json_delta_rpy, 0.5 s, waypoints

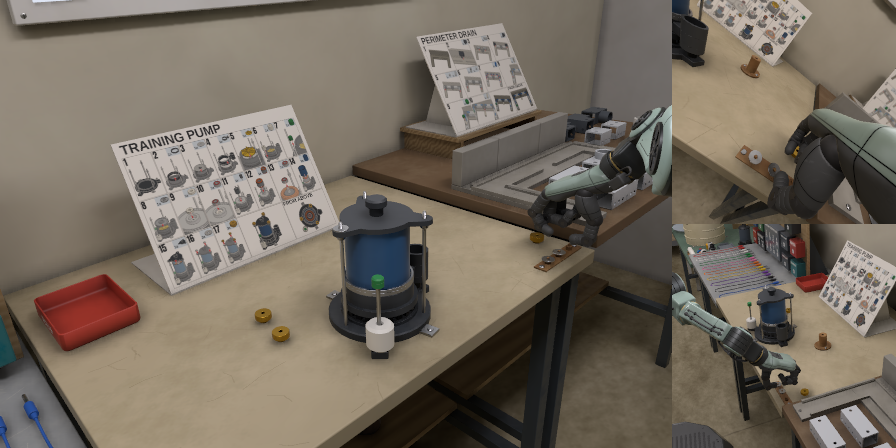R 479 -354 37, 4 1 -100, 99 14 4, 18, tips 22 30 129, 23 82 130, 8 52 89, -13 49 79. Base. Camera -97 508 516, 78 -48 -40, -54 -84 -6

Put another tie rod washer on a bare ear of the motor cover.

{"arm": {"position": {"x": 0.1, "y": 1.3, "z": -30.1}, "thumb": {"thumb_x": 0.1, "thumb_y": -0.5, "thumb_z": 0.0}, "index": {"index_x": 0.0, "index_y": 0.1, "index_z": 0.0}, "middle": {"middle_x": 0.0, "middle_y": 0.0, "middle_z": 0.1}, "ring": {"ring_x": 0.0, "ring_y": 0.0, "ring_z": 0.1}}}
